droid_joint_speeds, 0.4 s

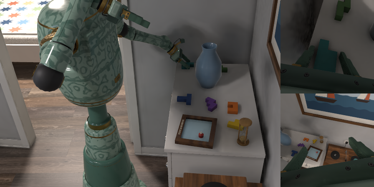R joints 103 63 -45 129 -125 108 -6, 378 -221 664, 77 34 -54, 52 -82 24, 110. L joints -19 39 17 70 80 -30 153, 329 615 25, 68 14 -72, 21 -98 1, 67. Torso joints 604. Base. Camera 785 -1226 1118, -33 76 -57, 93 35 -7

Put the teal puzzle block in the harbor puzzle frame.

[0.00, 0.00, 0.00, 0.00, 0.00, 0.00, 0.00, 0.00, 0.00, 0.00, 0.00, 0.00, -0.02, 0.00, 0.02, 0.63, 0.000, 0.000, 0.000, 0.000]
